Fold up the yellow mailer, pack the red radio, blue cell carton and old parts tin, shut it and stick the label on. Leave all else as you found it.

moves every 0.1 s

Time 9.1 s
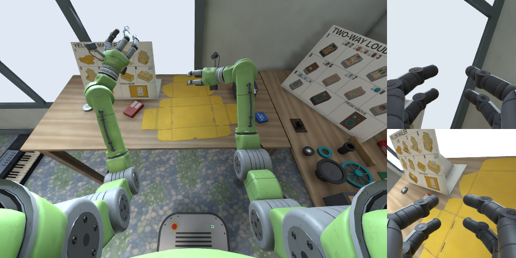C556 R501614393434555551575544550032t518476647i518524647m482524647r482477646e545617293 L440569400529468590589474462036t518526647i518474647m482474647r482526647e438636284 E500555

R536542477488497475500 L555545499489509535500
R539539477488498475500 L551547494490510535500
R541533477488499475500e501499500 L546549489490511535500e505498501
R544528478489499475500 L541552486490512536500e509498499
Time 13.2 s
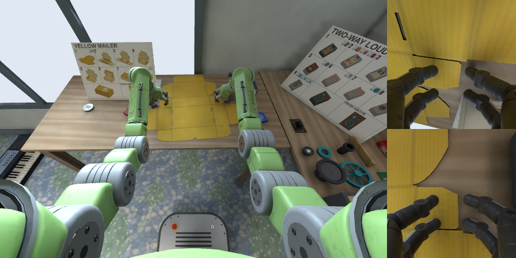C556 R542658412482588543598516508032t518476647i518524647m482522646r482477646e550611308 L452658405513592536402517492035t518525646i518474647m482474647r482526647e446618308 E500555

R501504483 L502505488t500501500
R502503476m500503502 L502504482
R502503472m500504502 L503504478t501503501
R502503469m500505502 L503504477t501504501
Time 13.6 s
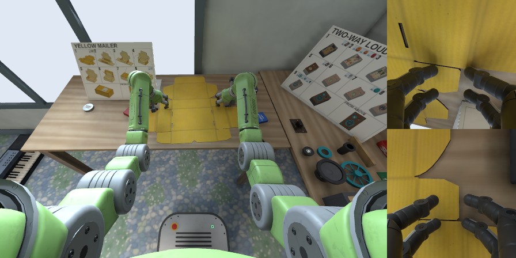C556 R542657404482588544598516508032t518476647i518524647m482522646r482477646e550618300 L453658399513592536402517492033t518523646i518474647m482474647r482526647e447624303 E500555

R502504468m500505502 L503504476t501504501
R502504470m500505502 L502504477t501505501
R502504472m500506502 L502504479
R502504475 L502504482t501505502
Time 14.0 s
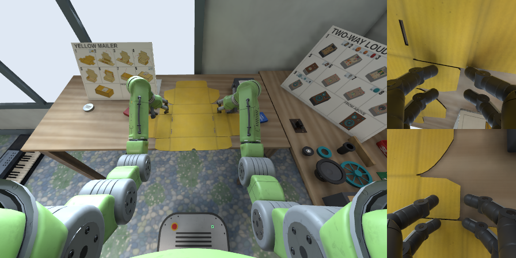C556 R543657390482588544598516508032t518476647i518524647m482522646r482477646e550625290 L454658390513592537402517492035t518525646i518474647m482474647r482526647e447629296 E500555

R502504480 L502504485t501505502
R501504488m500506501 L501504490
Lt502505502
Rm500507501
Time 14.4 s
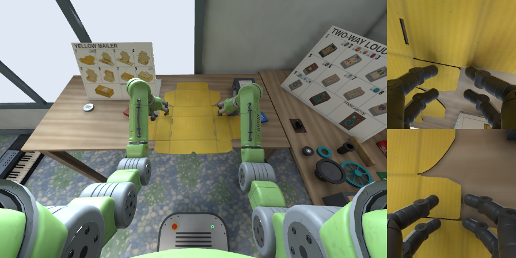C556 R543657387482588544598516508032t518476647i518524647m482523646r482477646e550627286 L454658387513592537402517492035t518525646i518474647m482474647r482526647e447631294 E500555

Rm500507502 Lt502506501
R501503498 L500504497
R501499498 L500500497t501506501
R500495498m500507502 L501493497
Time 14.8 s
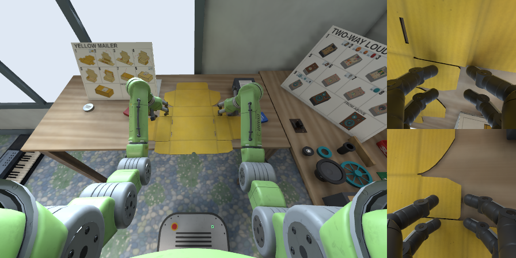C556 R543657386482589543598516508032t518476647i518524647m482526647r482477646e550626286 L454657386513593536402517492038t519528647i518474647m482474647r482526647e447631294 E500555

R495490497498499500500m500506502 L502486495500498498500
R488486496496496499500m500501500 L505481490500495496500t499499500
R474488494492493496500m500496499 L512484478500489493500t499496499
R461493491488489493500m500495498 L519490466501483489500
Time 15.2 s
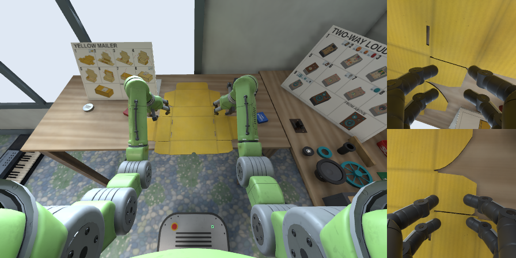C556 R535653384483593533598513514032t518476647i518524647m482527648r482477646e547622289 L458651379516591538405525480038t519528647i518474647m482474647r482526647e448632291 E500555

R452497489485487492500 L524494458501478486500
R449498489483486492500 L527496454500476484500
R450500489484486492500m500499500 L528498452500475483500t500499500
R455502489486488493500 L528498451500475483500
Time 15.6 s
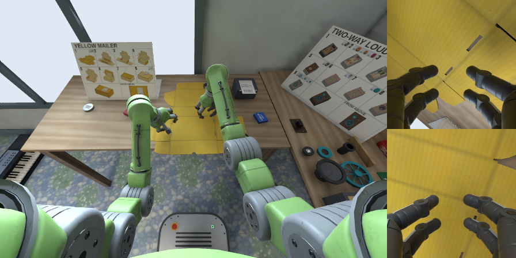C556 R513653379491599507595507532032t518476647i518524647m482525646r482477646e536610300 L470649359521586546427545449036t519526647i518474647m482474647r482526647e451641272 E500555

R467506492489491495500 L529498451500475483500
R481511495493494497500 L529498451500475483500
R492515497 L530498451501475483500
R498516498 L530498452501475484500
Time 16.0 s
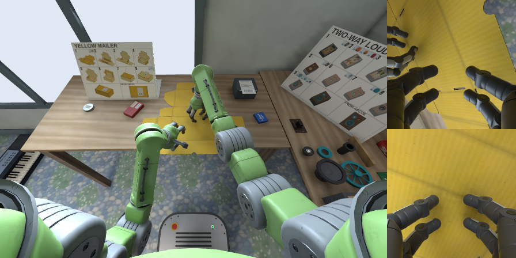C556 R506658377495600497592506538032t518476647i518524647m482524647r482477646e530605305 L480648341523581555460559430036t519526647i518474647m482474647r482526647e450645248 E500555

R501514499 L529499454500476484500
R501512498 L525502458500479485500
R500512498i500502501 L517511471500485489500
R499512498i500503502e501509499 L511520484500491493500e489499489
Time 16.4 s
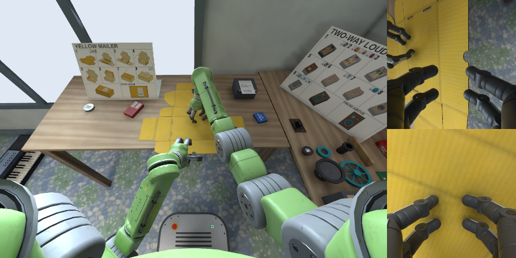C555 R506660379495600499592505538030t518476647i518522645m482522645r482477646e530606306 L491650324520576562498564423036t519526647i518474647m482474647r482526647e441645234 E500555

Ri500504502m500502502 L505527494500496497500e484497483
Rm500503502 L501529501
Ri500505503m500503503 L500523508500500499500
Rm500504503 L499515514
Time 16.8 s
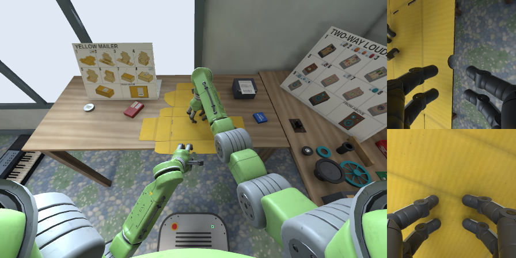C555 R506660379496600499592505538030t518476647i518522645m482523645r482477646e529607306 L492662325520575563501564423036t519526647i518474647m482474647r482526647e437644229 E500555

Ri500506503 L499507519
Rm500504503 L499502522
Ri500506503m500504503 L500500519
Ri500507503 L500499514
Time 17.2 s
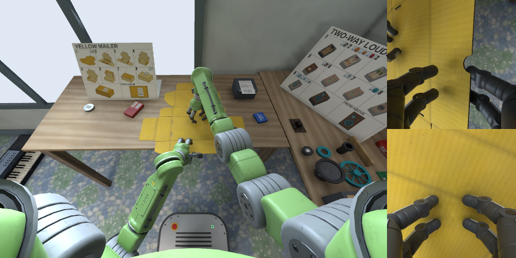C555 R506660379496600499592504538030t518476647i518522646m482523646r482477646e529607306 L492663333520575563501564423036t519527647i518474647m482474647r482526647e442646233 E500555

Rm500505504 L500494508
L500488504
Ri500508503 L500482503
L500478504
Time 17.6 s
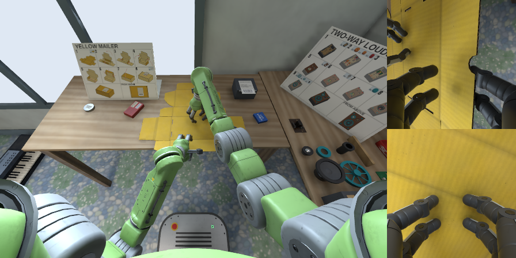C555 R506660379496600499592504538032t518476647i518523647m482523646r482477646e529606307 L492657335520575563501564423039t519529647i518474647m482474647r482526647e444646237 E500555

Rm500505503 L500477507t500496499
L500478511500500500500
Ri500505501 L500480516t500494499
L500482519t500493499
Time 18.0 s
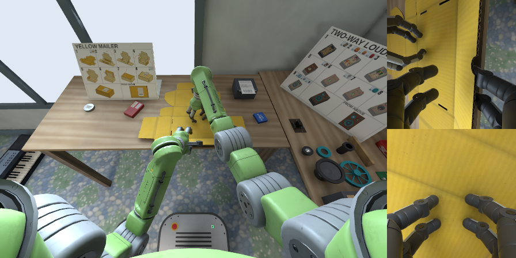C555 R506659379496600498592504538034t518476647i518526648m482523646r482477646e529606307 L491648340520575563501564423039t519529647i518474647m482474647r482529647e448645244 E500555

Ri500504500m500506504 L500484522t500495499i500502500m500502500r500496499
Ri500503500r500499501 L500489524t500493498i500508498m500508498r500489497
Rm500506504r500499500 L501494526t500491497i500514496m500514496r500482495
Ri500502500 L500497527r500483495
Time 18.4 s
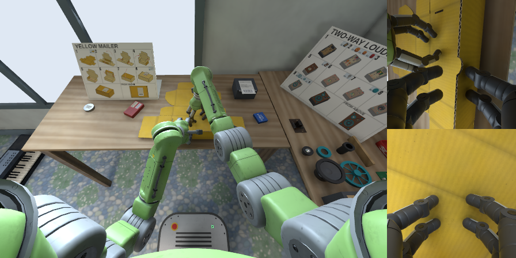C555 R506659379496600498592504538036t518476647i518528647m482523647r482476647e529606307 L491644349520575563501564423023t518523645i518483644m482483644r482527646e453644253 E500555

Ri500501500m500507504 L500500525t500498500i500503499m500503499r500489498
Ri500499500 L500504523t500505502i500489503m500489503r500500501
Rm500508503 L500506517r500504502
Ri500498500 L500505510
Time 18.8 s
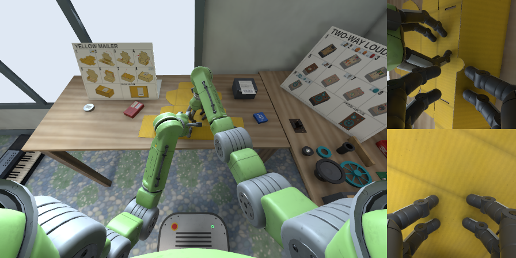C555 R505660379496600499592504538036t518476647i518528647m482523647r482476646e529606306 L491645357520575563501564423031t518525646i518478646m482478646r482525646e455643260 E500555

Ri500497500 L500503501r500503501
L500500493
Ri500496500m500509502 L501498484
Rm500510502 L501498478499500500500
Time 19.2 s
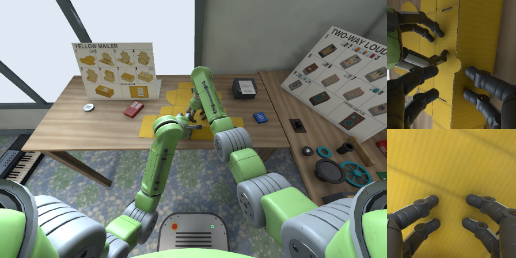C555 R505660379496600499592504538035t518476647i518527646m482522647r482476646e529606306 L491644353520575563501564423035t518526647i518475647m482475647r482526647e454643257 E500555

Ri500495500 L502501476497501499500
R501512495i500494500 L503506477494501498500
R501505495m500511503 L503512480491502497500
R501497495i500493500 L503516483489503497500r500499500
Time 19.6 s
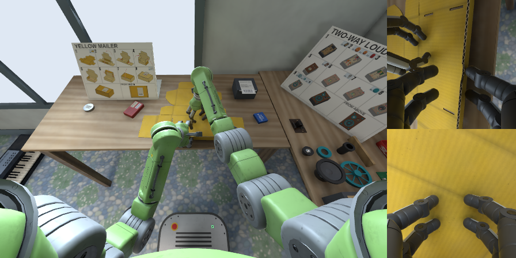C556 R505659378495600498592505538031t518476647i518523646m482525647r482476646e529606305 L492648343524581554501556417035t518526647i518475647m482475647r482528647e453643252 E500555

R502485497i500497500e502497502 L503515486490502497500
R502476499i500501500 L503511489492501498500r500498499
R501482499i500503500m500495498 L502506493495501499500
R501493498m500492498
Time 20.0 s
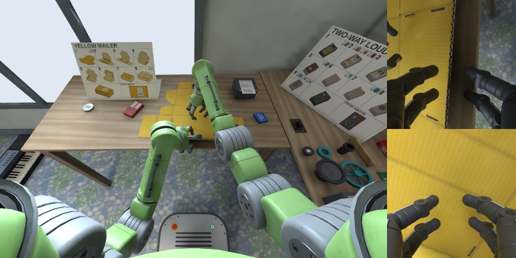C556 R506652377494600498592506538031t518476647i518523646m482530648r482476646e529604305 L493652339527585546501547412035t518526647i518475647m482475647r482526646e452642251 E500555

Rm500492498
hold
hold
L500500499
hold
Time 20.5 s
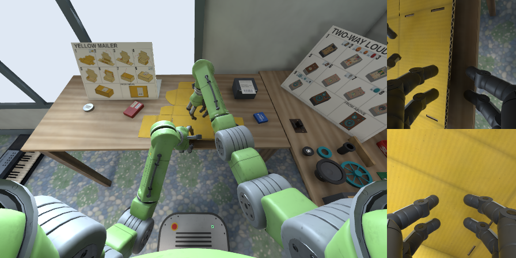C556 R506652377494600497592506538032t518476647i518524646m482524647r482476646e530604305 L493652339527585546501547412035t518526647i518475647m482475647r482526646e452642251 E500555

L500501499
hold
L500500499
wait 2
R505494497499502503500 L497499500500501500500t500495500i500505500m500505500r500496500
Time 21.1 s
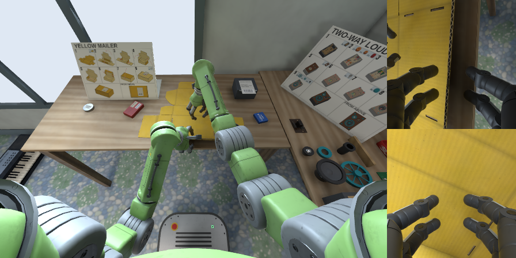C556 R506652377494600497592506538032t518476647i518524646m482524647r482476646e530604305 L493653339527585546501547412035t518526647i518475647m482475647r482526646e452642251 E500555

R510487495498504507500 L495499500500503500500
R515480493498505510500 L495499500500504500500t500495500i500505500m500505500r500496500
R520476491497506512500 L496498501500503499500t500495500i500505500m500505500r500496500
R522474490496507514500e524482494 L497499500t500495500i500505500m500505500r500496500e500501502
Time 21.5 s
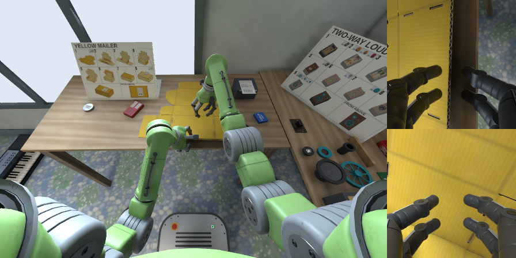C556 R511644374480598496593520531032t518476647i518524646m482524647r482476646e537601303 L491652339530585544497547412024t518520647i518480647m482480647r482521646e452642251 E500555

R522474490496507514500e523477493 Lt500495500i500505500m500505500r500496500e501503503
R521476491496508514500 Lt500495500i500505500m500505500r500496500
R521479492495508515500 Lt500495500i500505500m500505500r500496500
R521485494495508515500 Lt500495500i500505500m500505500r500496500
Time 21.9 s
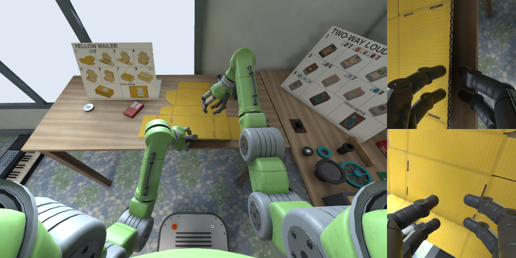C556 R520634371459591494589542518032t518476647i518524646m482524647r482476646e547594299 L490653339530585544497547412012t518514647i518486647m482486647r482517646e451643252 E500555

R521491496495508516500 Lt500495500i500505500m500505500r500496500
R520495497495508517500 Lt500495500i500505500m500505500r500496500
R520497497495509516500e521505498 Lt500495500i500505500m500505500r500496500
R520498497495509516500 Lt500495500i500506500m500506500r500496500
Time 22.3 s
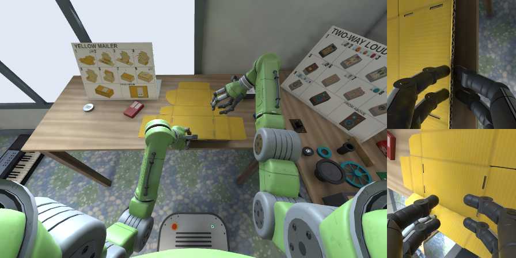C556 R528631369437578495577563503032t518476647i518524646m482524647r482476646e556594297 L490652339530585544497547412001t519508647i518491647m482491647r482512646e451643252 E500555

R519498497496509517500 L500499499t500500499i500501500m500501500r500496501
R519497497496509517500 L500498499t500500499r500496500
R519497497496509516500e517510496 L500497498m500500499r500495500
R519498497496509516500e516513496 L500492493498500500500t500493497i500510495m500510495r500492496e501495503
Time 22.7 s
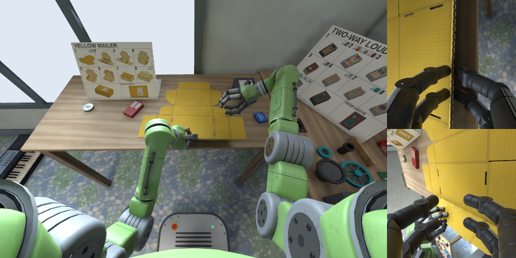C556 R536629369419559501559580490032t518476647i518524646m482524647r482476646e564596294 L490651339530585544497547412002t519509647i518491647m482491647r482508647e451643252 E500555

R518498496496508517500 L500487488496500501500t500480490i500529484m500529484r500475485
R518497496496508517500e514510495 L500482485495499500500t500470481i500542469m500542469r500461471e501495503
R517499496496508515500 L499480482494499500500t500468477i500545463m500545463r500458465
R514498497497507512500 L500478482493499500500i500544464m500543465
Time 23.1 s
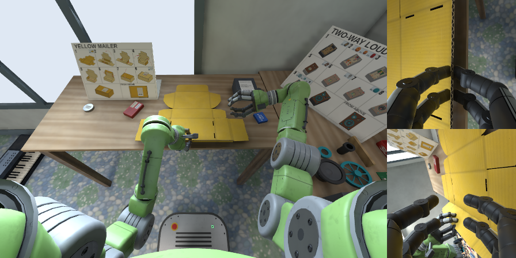C556 R544628368408538509535591478032t518476647i518524646m482524647r482476646e570602292 L490645333529588538498541409000t519506646i518494646m482494646r482507646e452640254 E500555

R510498498497505510500 L500478482493499500500
R505499498498503506500 L499478482493499500500t500469478r500458466
L499478482494499500500
L499479482494499500500
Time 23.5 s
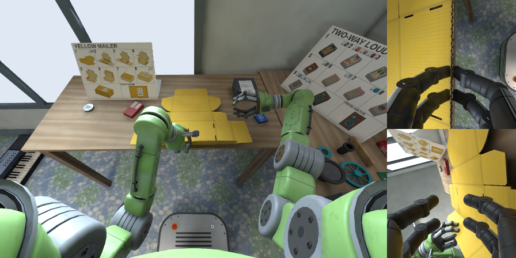C556 R547628368405529513525593474032t518476647i518524646m482524647r482476646e572602290 L490635325528591530499532405000t519506645i518494646m482494646r482506645e452631253 E500555

R499500499 L500480482494499500500
R499507499e500512500 L500482485495499500500
R499514499 L500486489496499500500
R499522499
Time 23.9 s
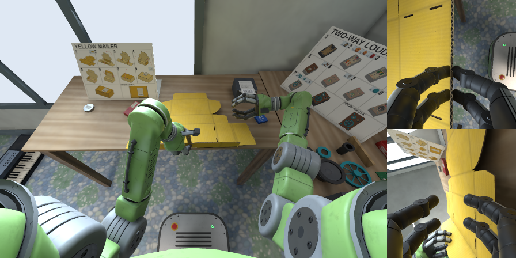C556 R547632368405529513525593474032t518476647i518524646m482524647r482476646e572606291 L490628319528593524501524403000t519506645i518494646m482494646r482506645e451621250 E500555

R499528499 L499498498499500500500
R499530499
R499529499
R500524499
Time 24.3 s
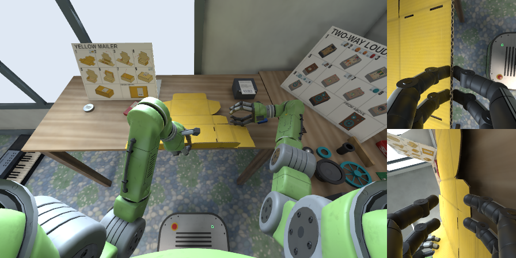C556 R547645368405529513525593474032t518476647i518524646m482524647r482476646e572611292 L490628318528593523501523403000t519506645i518494646m482494646r482506645e451619249 E500555

R500517499
R499509499
hold
hold
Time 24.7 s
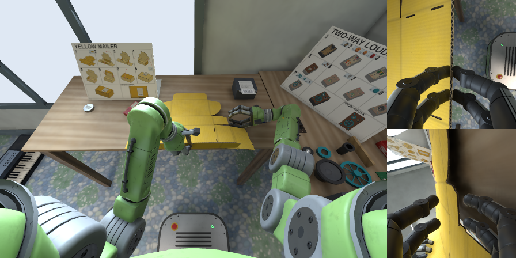C556 R547650368405529513525593474032t518476647i518524646m482524647r482476646e573612293 L490628318527593523501523403000t519506645i518494646m482494646r482506645e451619250 E500555

Rm500500499
hold
hold
L499499499
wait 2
R495501499t500503500i500498500m500499500r500502500
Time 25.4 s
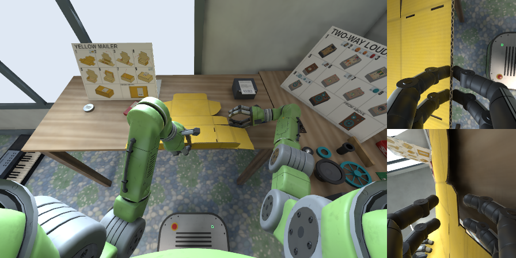C556 R547650368405529513525593474032t518476647i518524646m482524646r482476646e573612293 L490628318527593523501523403000t519506645i518494646m482494646r482506645e451619250 E500555

R490504500t500505500i500495500m500496500r500504500
R484506501t500505500r500504500
R481506501t500505500i500495500m500496501r500504500
R483505501t500505500i500495500m500496500r500504500
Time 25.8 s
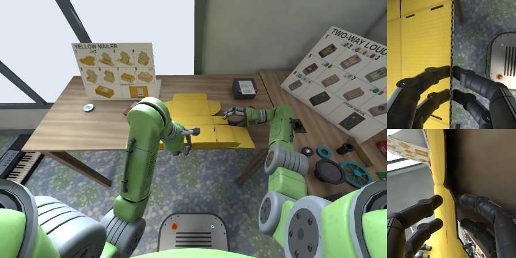C556 R540653369405529513525593474021t518482647i518519646m482520646r482480646e570614292 L490628318528593523501523403000t519506645i518494646m482494646r482506645e451619249 E500555

R487503501t500505500i500495500m500496500r500504500
R493501500t500505500i500495500m500495500r500504500
Rt500505500i500495500m500496500r500504500
Rt500505500i500495500m500496500r500504500
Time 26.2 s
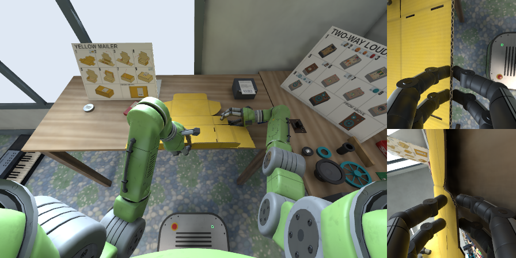C556 R538653369405529513525593474009t518488647i518513646m482515646r482485646e568615292 L490628318528593523501523403000t519506645i518494646m482494646r482506645e451619249 E500555

Rt500505500i500495500m500495500r500504500
Rt500505500i500495500r500504500
Rt500505500i500495500m500495500r500504500
Rt500501500i500499500m500495500r500504500
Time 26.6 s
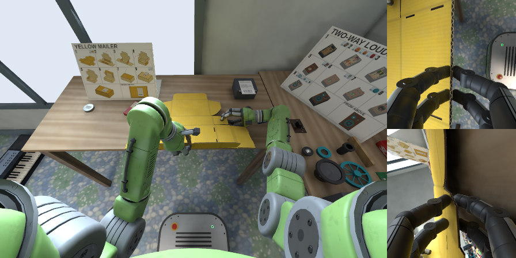C556 R538653369405529513525593474001t518493647i518510647m482510647r482489646e568615292 L490628318528593523501523403000t519506645i518494646m482494646r482506645e451619249 E500555

R499498499502500500500t500499499m500495500r500505500
R499492499511498502500t500499499i500500499m500500499r500505500e500507498 Le498495495
R499486499520495504500m500501499r500505500
R500486499527493505500t500507497i500489495m500490495r500509495
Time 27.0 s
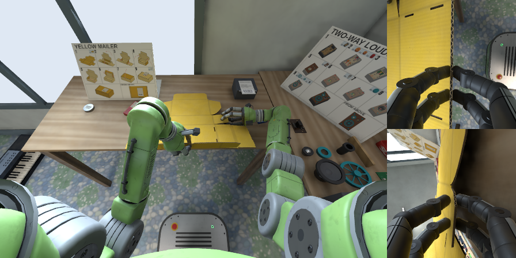C556 R538649369404523514523597496005t518492646i518513647m482509646r482491648e568617291 L490628318528593523501523403000t519506645i518494646m482494646r482506645e450618248 E500555

R500489499532492506500t500520490i500469483m500471484r500527483
R499490498536490506500t500529481i500454468m500459471r500542468
R500489497539488504500t500528480i500453463m500460468r500547462
R500488495542487502500t500526481m500463469r500548461
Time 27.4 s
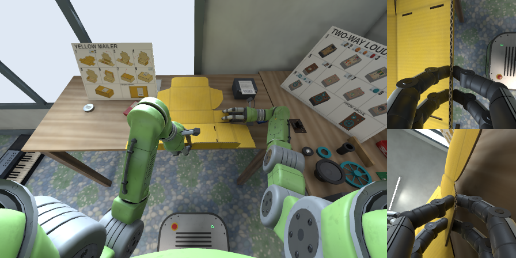C556 R538644368401510508513585551000t519499643i518511646m482502644r482489648e570617295 L490628318528593523501523403000t519505645i518494646m482495646r482507645e450618248 E500555

R499489493543486500500i500453465m500463469r500548460
R499489491542484497500
R499489489540484494500 Lt500470479i500545463m500542466r500457465
R499490487540488490500
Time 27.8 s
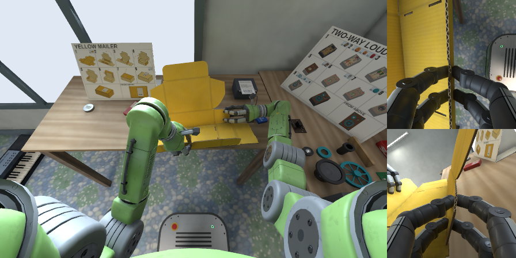C556 R538640365401512497503546589000t519499643i518511646m482502645r482490647e571615297 L490628318529593523502523403000t519505645i518493646m482495646r482508646e450618248 E500555

R499492486540492488500t499525483m500461467
R500494485539495490500e492519478 Lt499471481r500456464
R500496485537497493500m500461466e493522476 Lr500455462
R499499486535498495500
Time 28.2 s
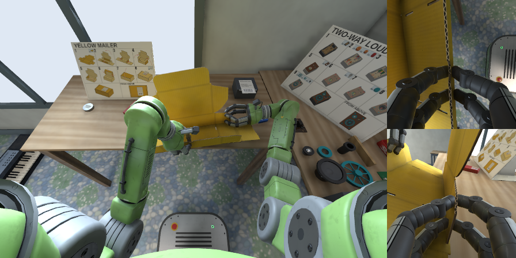C556 R538637360403524504502489599000t519499643i518511646m482503645r482490647e567623287 L490627318530593523502523403000t519504645i518493646m482496646r482508647e450617248 E500555

R499501487534498497500
R499503488531499498500t499524484i500454466m500461465
R499503490527500497500
R499503492524500497500
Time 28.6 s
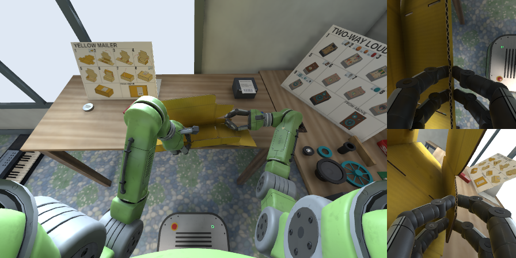C556 R538638354403520515501442582000t519499643i518511646m482503645r482490647e564631277 L490627318529593523502523403000t518505645i518493646m482496646r482508646e450617248 E500555

R499503493520500497500
R498503496512501497500t499523484m500460464
R498501499504501497500
R498499502494501497500
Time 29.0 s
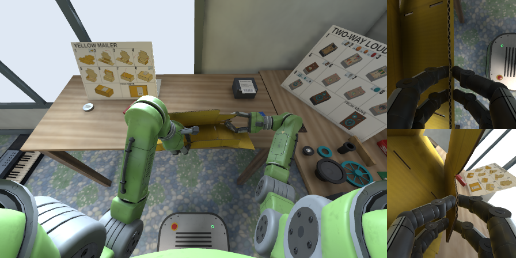C556 R538638353403518517500433574000t519500642i518511646m482503645r482490647e564633274 L490627318528593523501523403000t518505645i518493646m482496646r482507646e450617248 E500555

R498498504486502497500 L501499499
R498500506481502497500 L501504498502500501500
R498503507478502497500t500522486m500460463 L501511496503500501500e498510492
R498508508476502497500 L501519494505500501500
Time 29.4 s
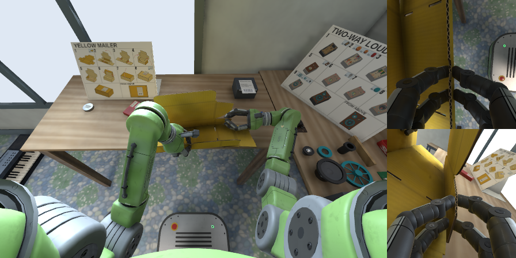C556 R538640356403522511501457590000t519499643i518511646m482503645r482490647e565630279 L490630318529592526502526404000t518505645i518493646m482496646r482508646e450620247 E500555

R498514508476503497500 L500525494507500501500
R499517509475503497500 L500528495508500502500
R499517510475502497500 L500529495507500502500e490518477
R499516509477502497500 L500527496506500502500t500471481i500545464r500455461
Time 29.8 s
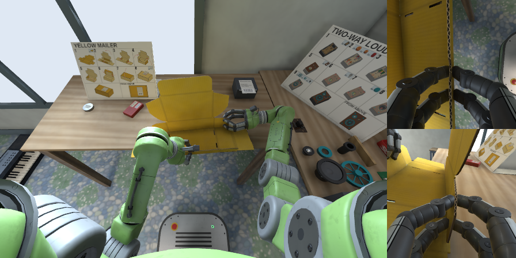C556 R538647360403525504502492600000t519499643i518510646m482503645r482491647e567625286 L490642316528589536502537407000t518505645i518493646m482496646r482507646e446631238 E500555

R499516508479502497500t499523485m500459461 L499525497506501502500
R499515507482501497500 L499521498506501502500
R499512506485501497500 L499516498505500502500i500545463r500456463
R499507503491501496500 L499509499
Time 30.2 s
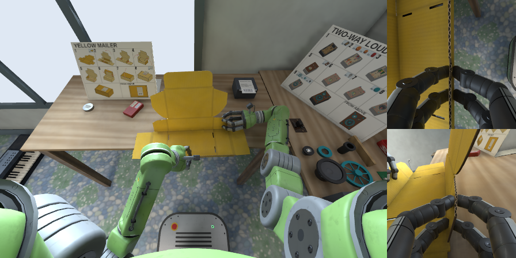C556 R538652363403524500504516599000t519499643i518510646m482503645r482491647e569621293 L490651316527587542500544410000t519505645i518494646m482495646r482507646e442635231 E500555

R499503500t499523486i500455467 L499503500501500500500
hold
hold
L499500499500500499500t500477486i500536474m500534476r500464474
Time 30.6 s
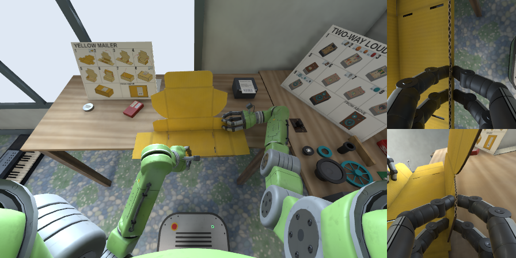C556 R538653364403525501505517598000t519499643i518510646m482503645r482491647e569621293 L490651316527586543501544410000t519505645i518494646m482495646r482507646e441636231 E500555

Lt500492496i500514494m500513494r500486494
Lt500501500i500499500m500500501r500500501
Rt499522486i501455468m500459460 Lt500501500m500499500r500501500
L499501500t500501500i500499500m500499500r500501500
Lt500502499i500499499m500499499r500501499
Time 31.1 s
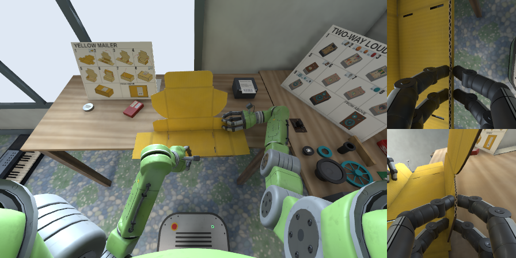C556 R538653363403525501505517598000t519499643i518510646m482503645r482491647e569621293 L490651316527586543501544410001t519508646i518491647m482493647r482510647e441636231 E500555

Lt500506499i500494499m500494499r500505499
Lt500513500i500487499m500485499r500512499
Rm501458459r501547460 Lt500514501i500485500m500483500r500516500
Lm500488500r500511500
